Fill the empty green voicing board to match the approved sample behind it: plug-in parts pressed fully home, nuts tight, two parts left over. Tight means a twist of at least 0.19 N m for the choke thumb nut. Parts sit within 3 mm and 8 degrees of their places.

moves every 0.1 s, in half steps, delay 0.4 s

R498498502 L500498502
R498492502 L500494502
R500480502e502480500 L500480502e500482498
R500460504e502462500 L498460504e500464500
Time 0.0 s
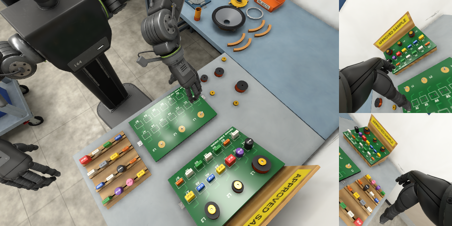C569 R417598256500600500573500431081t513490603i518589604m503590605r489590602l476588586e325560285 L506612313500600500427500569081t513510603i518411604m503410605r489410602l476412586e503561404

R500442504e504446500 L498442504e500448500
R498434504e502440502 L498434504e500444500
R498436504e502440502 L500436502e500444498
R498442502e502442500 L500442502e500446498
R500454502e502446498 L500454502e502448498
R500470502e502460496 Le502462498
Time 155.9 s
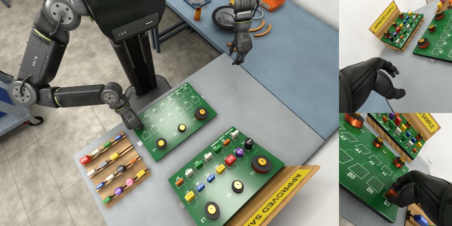C569 R458670302500600500560500420010t513527605i521550605m507550605r491536547l482535543e368622319 L565636367499600500475500597039t512486605i520435606m505435605r492467556l482468550e566590465

R444470412m499506500r500499504l501500501
R429484393l501500501
R421492381r500500504l500500501
R421496377i500501500r500500502l500500501
R427498389l500500501
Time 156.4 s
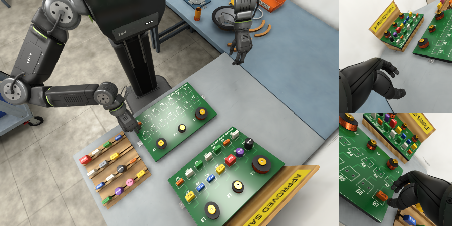C569 R455663296500600500561500420025t513521605i520558605m506559606r491534551l481533547e365617318 L566636367499600500475500597039t512486605i520435606m505435605r492467556l482468550e566590465

R436498403l500500501
R451498426l500500501
R464498446
R477498469l501500501
hold
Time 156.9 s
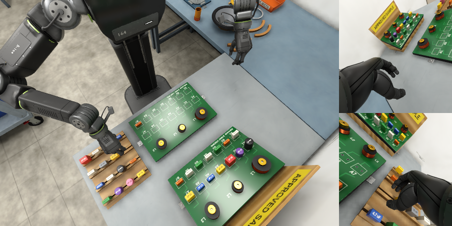C569 R440662274500600501561501421030t513518605i520561605m505561605r492533555l482533548e357605319 L565636367499600500475500597039t512486605i520435606m505435605r492467556l482468550e566590465

hold
hold
hold
R500512502
R500526502
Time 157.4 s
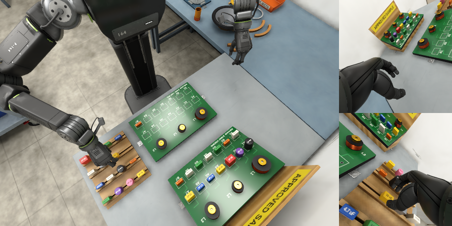C569 R435662265500600500561500420030t513518605i520561605m505561605r492533555l482533549e356602319 L565636367499600500475500597039t512486605i520435606m505435605r492467556l482468550e566590465

R500538502
R498540502t500504500i500497500m500497500
R498534504t500506500i500495500m500495500
R498524502t500506500i500495500m500495500
Rt500506500i500495500m500495500
R500506502t500505500i500495500m500495500
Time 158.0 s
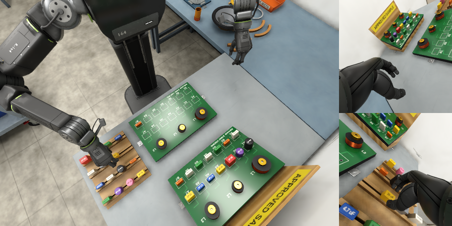C569 R434664265500600500560500420030t513518605i520561605m505561605r492533555l482533550e356604319 L565636367499600500475500597039t512486605i520435606m505435605r492467556l482468550e566590465

Rt500505500i500495500m500495500
Rt500501500i500494500m500494500
Rt500505498i500498499m500498499
Rt501513495i499495498m500495497r500501498l500500499
Rt502521492i498493497m500493496r500500497l500500498
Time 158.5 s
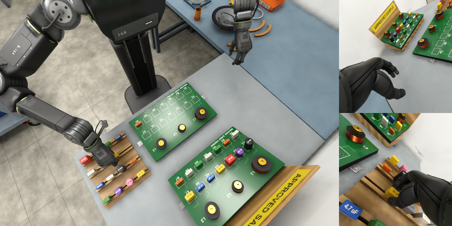C569 R434670265500600500560500420016t513526605i520554606m505554606r492533555l482533550e357606319 L565636367499600500475500597039t512486605i520435606m505435605r492467556l482468550e566590465

R498498502t502522492i498491497m500491496
R498488502t502520493r500500498l501500498
R500476504m499491496r500500498l501500498
R513462511r500500498
R529456523r500500498l500500498
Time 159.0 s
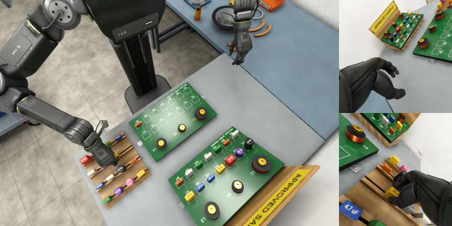C569 R435670265500600500560500420012t513527604i520552605m505552605r492534554l482533549e357606319 L565636367499600500475500597039t512486605i520435606m505435605r492467556l482468550e566590465

R556462542
R581474559r500500498l500500498
R597486572
R603492578
R601496576t502519493r500501498l500501499
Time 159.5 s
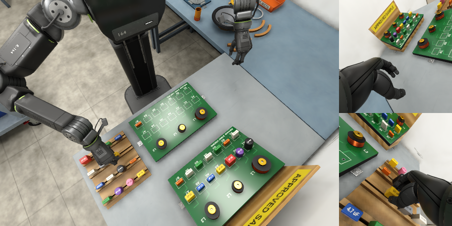C569 R435666266500600500560500420012t513528604i520552605m505552605r492533551l483533546e357605319 L565636367499600500475500597039t512486605i520435606m505435605r492467556l482468550e566590465

R595498574
R583502564
R568504553
R546510536
R527514521500498500500
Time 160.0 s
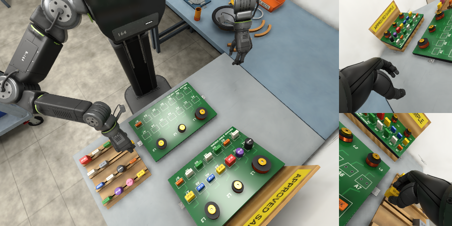C569 R452662277500600500560500420012t513528604i520552605m505552605r492533549l482533544e366614315 L565636367499600500475500597039t512486605i520435606m505435605r492467556l482468550e566590465

R511512512
hold
hold
hold
hold
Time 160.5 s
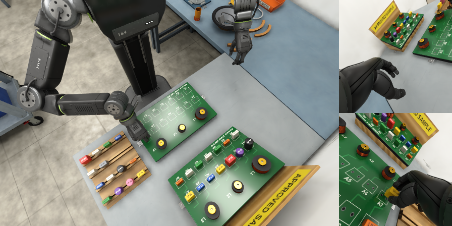C569 R467664288500600500560500420012t513528604i520552605m505552605r492534548l482534543e377622313 L566636367499600500475500597039t512486605i520435606m505435605r492467556l482468550e566590465

R500500500
R500504500
R500506500
R498508500
R498510500
R498512502
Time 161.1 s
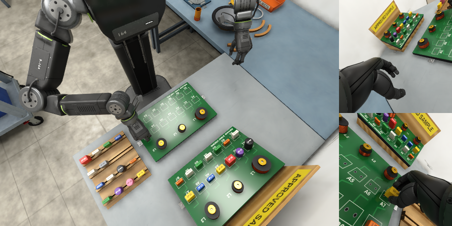C569 R468665289500600500561500421012t513528604i520552605m505552605r492534548l482534543e377623313 L565636367499600500475500597039t512486605i520435606m505435605r492467556l482468550e566590465

R498512502
R498514502
R498514500
R498512500
hold
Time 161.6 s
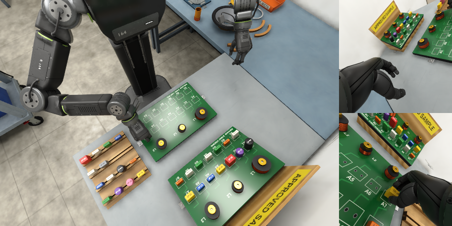C569 R468666289500600500561500421012t513528604i520552605m505552605r492534548l482534543e378624313 L565636367499600500475500597039t512486605i520435606m505435605r492467556l482468550e566590465

hold
R498508502t502522491i499488495m500489495r500501500l500501499
R498512500t503524490i498487495m499488495
R498516502t503525489i498487495m499488494
R498520502r499501499
R498524500
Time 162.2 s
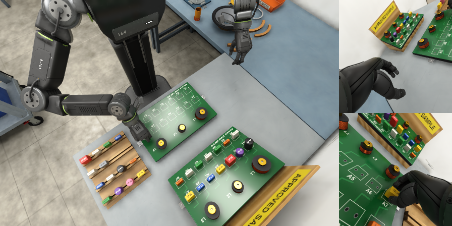C569 R468668289500600500561500421012t513528604i520552605m505552605r492534548l482534543e378624314 L565636367499600500475500597039t512486605i520435606m505435605r492467556l482468550e566590465

R496526500
hold
hold
R498516500
Rt504527489m500489496
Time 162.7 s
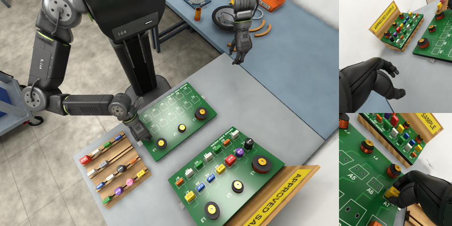C569 R468669289500600500561500421011t512528604i519551605m504551604r491536547l482535542e378625314 L565636367499600500475500597039t512486605i520435606m505435605r492467556l482468550e566590465

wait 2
R498510500
R498506500t503521492i499491497m500492497
R498502500t501507498i500497499m500497499
R498500500t500499500i500501500m500501500
Rt500499500i500501500
R498498502t500499500i500502500m500502500
R498494502t500499500i500503500m500502500
R498488502t500494499i500506500m500506500r500499501l500500501
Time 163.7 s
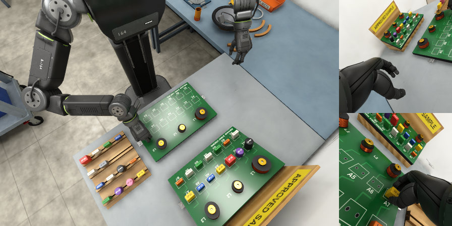C569 R468670289500600500561500421012t512527604i520551605m504551604r491536547l482535542e378625314 L565636367499600500475500597039t512486605i520435606m505435605r492467556l482468550e566590465

R498474500t500493500m500506501r501498503l501498502
R494462498t501497500i500502501m501503501r500499505l500499503
R474454491r500499504l501498505
R449456484
R419466471i500500499r500500502l500500503
